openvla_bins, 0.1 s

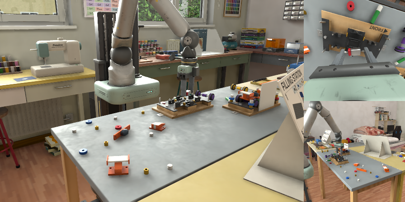R 158 -41 1064, 0 95 31, 58 -25 78, 60. Camera 373, 0 -95 -31

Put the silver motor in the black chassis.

126 131 130 128 142 132 116
